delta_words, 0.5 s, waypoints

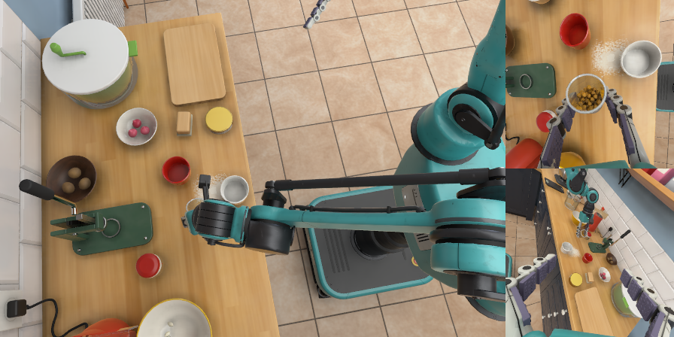R 63 652 553, -49 43 -76, -86 -40 32, 116. L -137 905 149, -27 95 18, 92 19 34, 49. Camera 1015, 0 96 29, 100 0 0

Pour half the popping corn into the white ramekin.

R right 0 tipaway 0 L right 22 down 5 away 18 tipnear 17 cw 19 tipleft 3 close 9
